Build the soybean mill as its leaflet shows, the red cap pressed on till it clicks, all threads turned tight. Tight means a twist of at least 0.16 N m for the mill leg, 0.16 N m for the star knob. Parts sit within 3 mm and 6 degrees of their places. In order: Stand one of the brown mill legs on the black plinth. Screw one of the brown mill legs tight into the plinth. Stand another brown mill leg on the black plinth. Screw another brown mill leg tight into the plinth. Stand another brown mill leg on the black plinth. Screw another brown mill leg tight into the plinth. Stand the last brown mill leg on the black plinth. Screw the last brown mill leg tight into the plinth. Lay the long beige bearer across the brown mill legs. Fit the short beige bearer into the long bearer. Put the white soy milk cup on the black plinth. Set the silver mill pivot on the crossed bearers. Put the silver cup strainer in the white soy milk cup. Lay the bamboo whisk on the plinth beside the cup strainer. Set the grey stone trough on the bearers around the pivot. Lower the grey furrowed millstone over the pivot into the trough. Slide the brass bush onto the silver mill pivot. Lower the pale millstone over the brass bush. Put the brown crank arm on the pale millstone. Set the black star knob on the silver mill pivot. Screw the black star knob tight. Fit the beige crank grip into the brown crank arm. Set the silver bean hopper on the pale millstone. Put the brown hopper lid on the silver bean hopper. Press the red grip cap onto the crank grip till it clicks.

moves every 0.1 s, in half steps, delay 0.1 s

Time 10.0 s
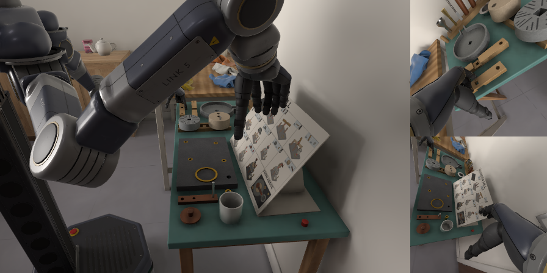C531 R521552351500600501550500587096t515488623i521606624m504606625r487607622l472604602e453550321 L460635554487599499401487492063t515506625i515400626m506456574r490460566l479461560e371597528

L498500501
hold
L498496501
L497478499
L497456499
L495430493499504498500e502476523
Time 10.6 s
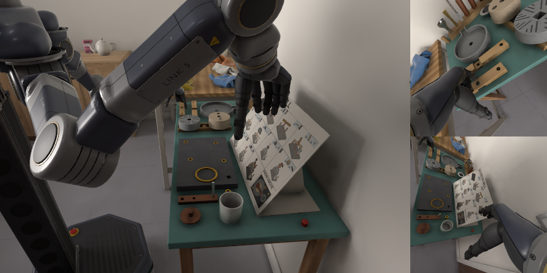C531 R521552351500600501550500587096t515488623i521606624m504606625r487607622l472604602e453550321 L460632554487599499401487492063t515506625i515400626m506456574r490460566l479461560e371597528

L492412482499512498500e501470528
L486400467501522497500e500470526
L479396452500532496500e502470525
L476394445498538496500
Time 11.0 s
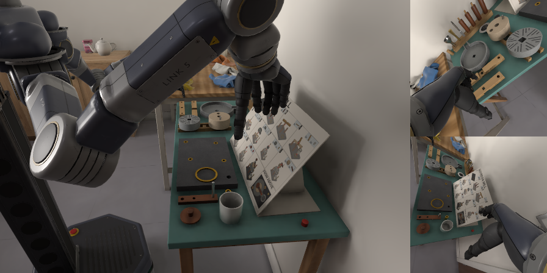C531 R521552351500600501550500587096t515488623i521606624m504606625r487607622l472604602e453550321 L458612549490599501401490505063t515506625i515400626m506456574r490460566l479461560e371591533

L476396441498540496500
L477396438498542495500
L475396437496542495500
L475396439496542495500e520442531
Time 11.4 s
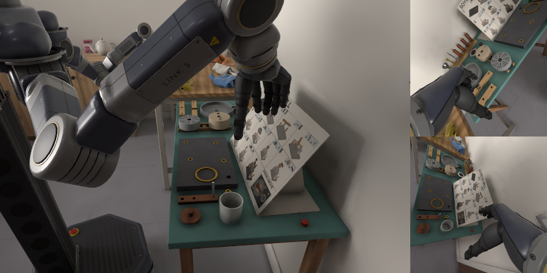C531 R521552351500600501550500587096t515488623i521606624m504606625r487607622l472604602e453550321 L454589536494600503406493534063t515506625i515400626m506456574r490460566l479461560e373584538

L475396439496542495500e501416543
L475396439497542497500e492394547
L475400439495542498500e498394536
L479414448495536498500e503418521
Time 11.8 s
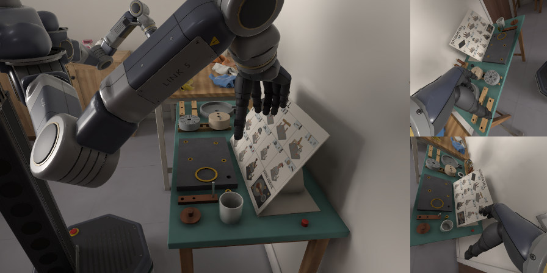C531 R521552351500600500550500587096t515488623i521606624m504606625r487607622l472604602e453550321 L449566522498600503422496562063t515506625i515400626m506456574r490460566l479461560e374567547

L485432461495528498500e503438512
L489454474495518498500e503452507
L491472484497510499500e500470504
L494486492497504499500e503484501
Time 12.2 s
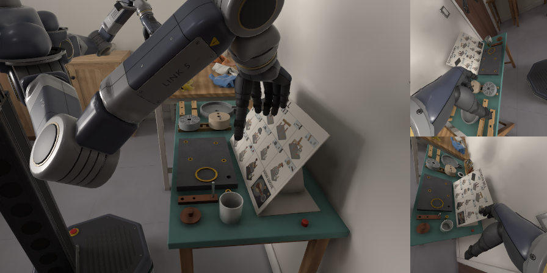C531 R521553351500600501550500587096t515488623i521606624m504606625r487607622l472604602e453550321 L446553514500600501435499576063t515506625i515400626m506456574r490460566l479461560e374551550

hold
hold
L498500501500500500500
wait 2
B500502497
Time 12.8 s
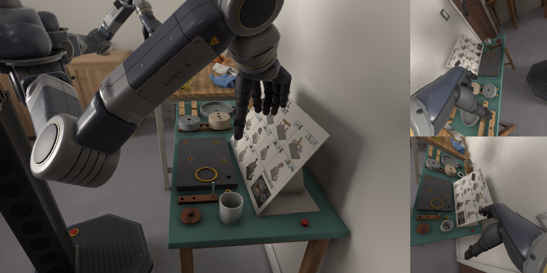C531 R521552351500600501550500587096t515488623i521606624m504606625r487607622l472604602e453550321 L446552513500600500436500577063t515506625i515400626m506456574r490460566l479461560e374550550

B502507489
B505514477
B507521464
B509527454
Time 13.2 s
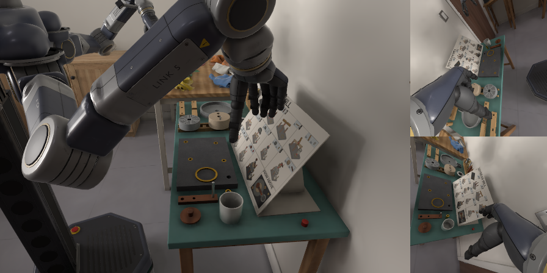C531 R518553348500600501553499585096t515488623i521606624m504606625r487607622l472604602e449550321 L449552513500600500439500579063t515506625i515400626m506456574r490460566l479461560e379550553

B511532445
B513537437
B514540430
B515542426
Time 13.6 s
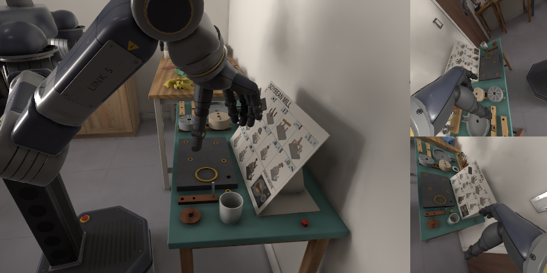C531 R503552340500600501566500575096t515488623i521606624m504606625r487607622l472604602e431550324 L462552514500600500452500588063t515506625i515400626m506456574r490460566l479461560e399550564

B516543425
B516544425
R498498501498500501500 B515542427
B514540431
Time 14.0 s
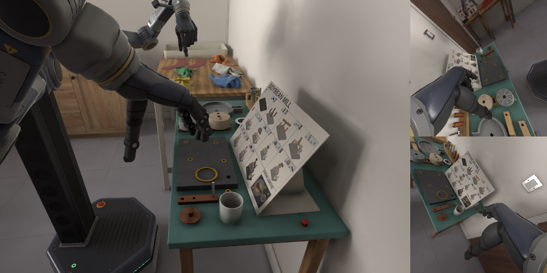C531 R483552332500600501580499560096t515488623i521606624m504606625r487607622l472604602e406550332 L478552511500600500471500596063t515506625i515400626m506456574r490460566l479461560e431550573

B513536438
B511532446
B509526455
B506520465
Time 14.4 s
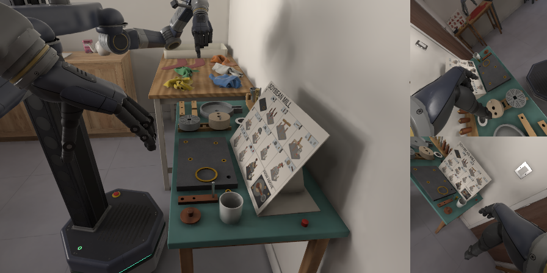C531 R460552328500600500591500541096t515488623i521606624m504606625r487607622l472604602e387550344 L494552504500600500493500600063t515506625i515400626m506456574r490460566l479461560e458550575

B504513477
B502506490
hold
L497498499
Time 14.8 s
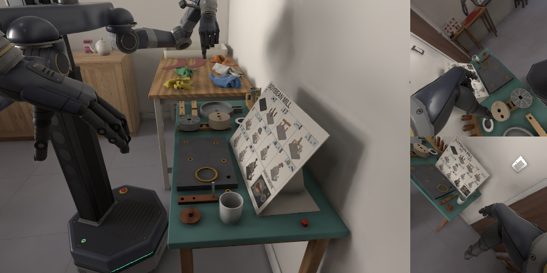C531 R452552328500600500594500534096t515488623i521606624m504606625r487607622l472604602e380550349 L499552501500600500501500600063t515506625i515400626m506456574r490460566l479461560e469550575

hold
hold
R500498504
hold
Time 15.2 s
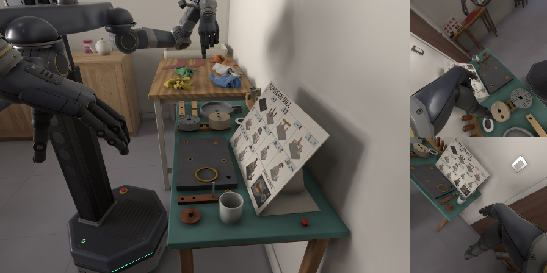C531 R452552328500600500594500534096t515488623i521606624m504606625r487607622l472604602e381550349 L499552500500600500500500600063t515506625i515400626m506456574r490460566l479461560e468550575

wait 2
Lm500500501
Lt500501500i502499500m500500509
Lt500503499i505497499m499492528
Lt500505499i507495499m499466546
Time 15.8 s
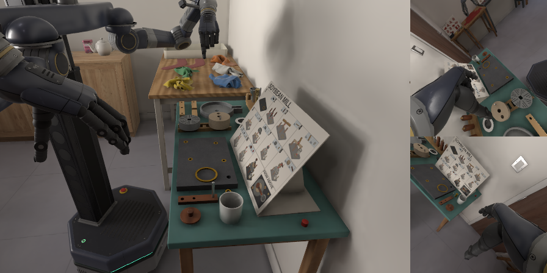C531 R452552328500600500594500534096t515488623i521606624m504606625r487607622l472604602e381550349 L499552501500600500500500600063t515506625i516400626m506456576r490460566l479461560e468550575

Lt500505499i506495499m500443541
Lm501452524
Lm501469504
Li501500500m501486500
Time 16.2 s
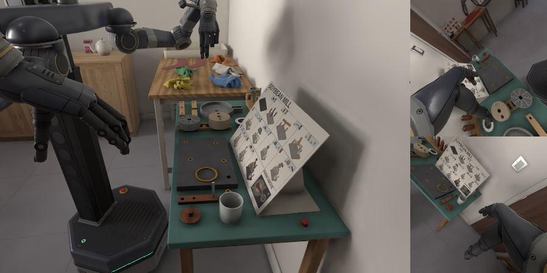C531 R452552328500600500594500534096t515488623i521606624m504606625r487607622l472604602e381550349 L499552501500600500500500600096t515511623i523394624m505408626r490460566l479461560e468550575

hold
Lm500496500
L503496501t500490501i500506501m500507499
L515488500499496498500t500484501i500512501m500512499
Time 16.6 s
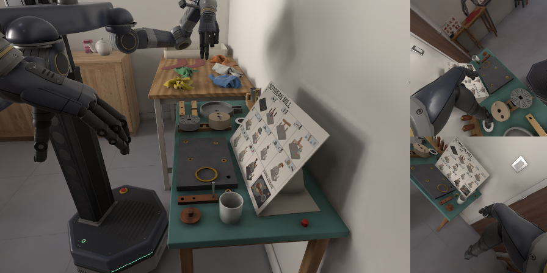C531 R452552328500600500594500534096t515488623i521606624m504606625r487607622l472604602e381550349 L499552501500600500500500600096t515512623i524395624m506394626r490460566l479461560e468550575

L536484497500490496500t500485501i500512501m500512500
L561490495500484491500t500488500i500507499m500513500
L582500492501480488500t500487500i500507499m500513500e516480482
L598510490501476488500t500487500i500509499m500512500e518480477
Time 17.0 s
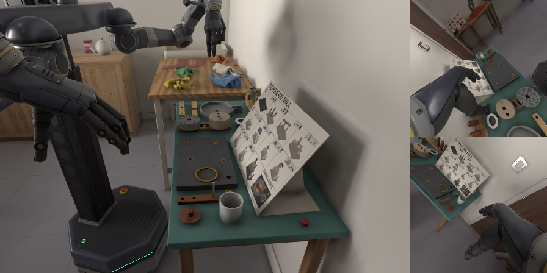C531 R452552328500600500594500534096t515488623i521606624m504606625r487607622l472604602e381550349 L508550500503600500493500600073t515496624i524408626m506408625r490460566l479461560e471547572

L606516488501474487500t500494500i500511500m500512500e520488471
L609518489503474486500t500497500i500512500m500505500e522490466
L607522490504474485500t500498500i500505500m500505500e523490464
L606524488504474485500i500505500e524494459
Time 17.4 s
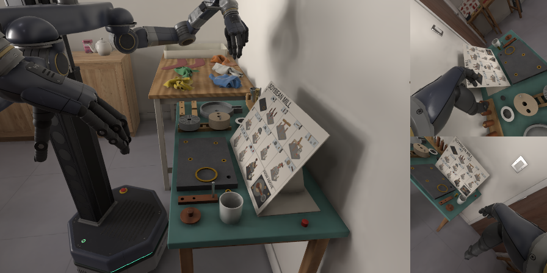C531 R452552328500600500594500534096t515488623i521606624m504606625r487607622l472604602e381550349 L531553497511599503475499597049t515485624i524420625m506422625r490460566l479461560e475543566

L606530488504474485500t500496500m500503500e526496454
L602542488505476487500t500501500i500501500m500501500e523500453
L592556490505478487500t500495500i500503500m500503500
L579574491503480488500t499500500i501500500m500499500
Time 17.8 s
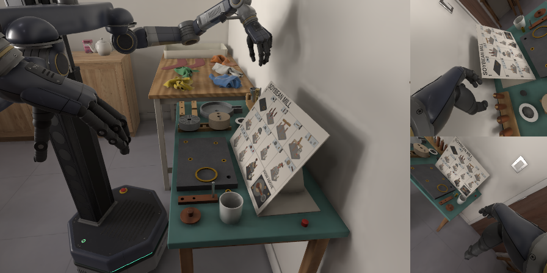C531 R452552328500600500594500534096t515488623i521606624m504606625r487607622l472604602e381550349 L555560495519598510457499590043t515482624i524424625m506425625r490460566l479461560e481542556

L565590493502482490500i501500500m500499500
L549600496503488492500t500501500i500499500
L534604498504492494500t500501500e501546482
L522596499e499538487
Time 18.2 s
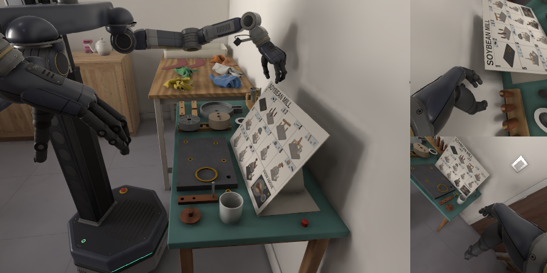C531 R452552328500600500594500534096t515488623i521606624m504606625r487607622l472604602e381550349 L570579493523596516445500584042t515482624i524424625m506424625r490460566l479461560e484549549

L511580500499496498500
L502564499499498498500
L498550501
L499532503
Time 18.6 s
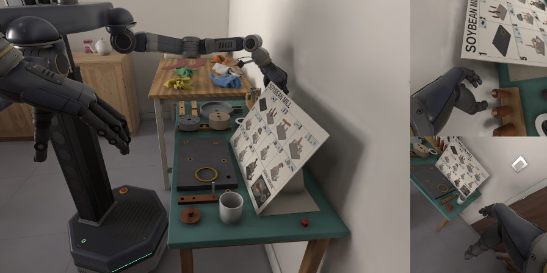C531 R452552328500600500594500534096t515488623i521606624m504606625r487607622l472604602e381550349 L574597493524596517443499582043t515482624i524424625m506424625r490460566l479461560e483557547

L499520503
L498510501
L498504501
hold
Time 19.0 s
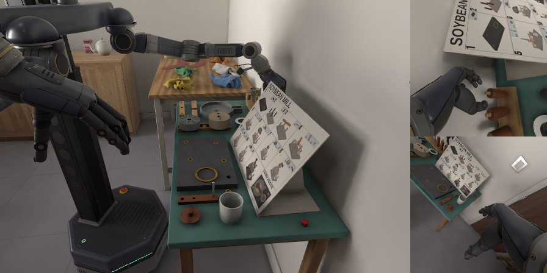C531 R452552328500600500594500534096t515488623i521606624m504606625r487607622l472604602e381550349 L574603493524595517443500582043t515482624i524424625m506424625r490460566l479461560e482560547

hold
L499512503
L499526503
L499538503501500502500
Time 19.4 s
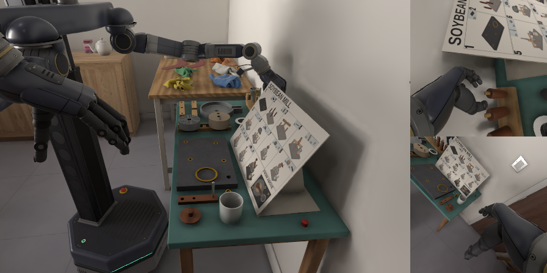C531 R452552328500600500594500534096t515488623i521606624m504606625r487607622l472604602e381550349 L574604493525595517443500582043t515482624i524424625m506424625r490460566l479461560e482561546

L498542501
L498536501
L496526502
L498512501
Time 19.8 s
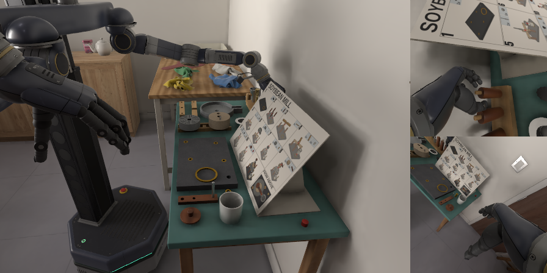C531 R452552328500600500594500534096t515488623i521606624m504606625r487607622l472604602e381550349 L574613493523596518443499582043t515482624i524424625m506424625r490460566l479461560e482565545

L498506501
hold
L497500503
hold
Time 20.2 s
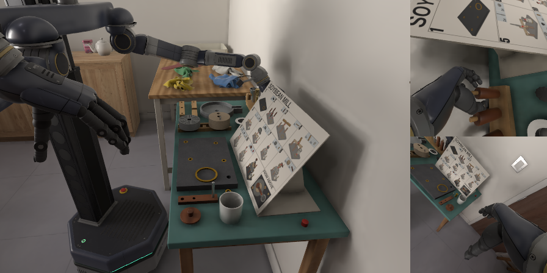C531 R452552328500600500594500534096t515488623i521606624m504606625r487607622l472604602e381550349 L574615492524596518443499582043t515482624i524424625m506424625r490460566l479461560e482566544

hold
Lt500495500i500504500m500504500
Lt500488500i500512500m500512500
Lt500488500i500512500
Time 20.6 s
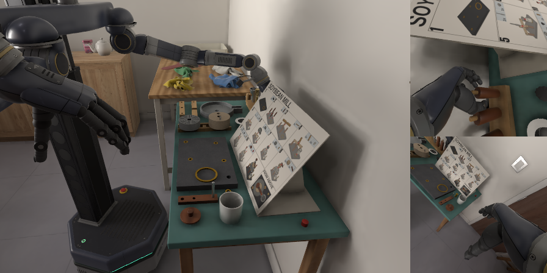C531 R452552328500600500594500534096t515488623i521606624m504606625r487607622l472604602e381550349 L574615493524596518443499582039t515480625i524426625m506426625r490460566l479461560e481566544

Lt500498500i500501500m500501500
Lt501493498i499502499m500502499r500500499l500500499
Lt501486496i499505498m500504498r500500497l501500497
L498496501t502482495i499510498m500509497
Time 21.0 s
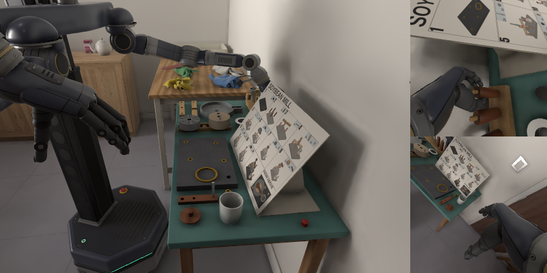C531 R452552328500600500594500534096t515488623i521606624m504606625r487607622l472604602e381550349 L574615493524596518443499582026t515473624i524432625m506432625r490460565l479461559e481566544

L497478503499500498500r500500497
L490458507498498496500t501485496r500500497l501500497e501480522
L466452517497492493500e485490555
L440454528493486490500r500500497e465508581
